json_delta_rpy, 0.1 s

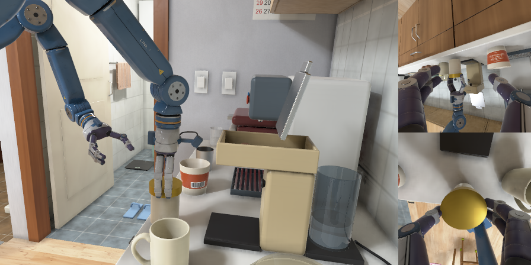R 564 -261 120, -2 3 -100, -57 -82 -2, 73, tips 0 -48 146, 12 42 147, -12 42 147. L 540 30 125, 27 -83 -48, 96 24 13, 89, tips 0 54 145, 12 -52 147, -12 -53 147. Camera 245 -855 418, 56 80 -24, 82 -57 3

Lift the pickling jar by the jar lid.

{"right": {"position": {"x": -1.4, "y": 23.1, "z": 3.9}, "rotation": {"roll": 2.4, "pitch": 1.7, "yaw": -8.1}, "grip": 0.46}}
